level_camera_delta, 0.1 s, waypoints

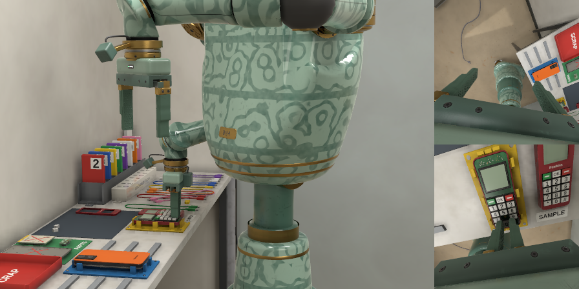R -117 460 1659, -2 100 1, 17 0 98, 12. L -130 143 1082, 0 100 0, -61 0 79, 110. Base. Camera 503, 0 16 99, 100 0 0

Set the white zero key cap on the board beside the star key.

R500502500499500499497 L499500500 B499500500
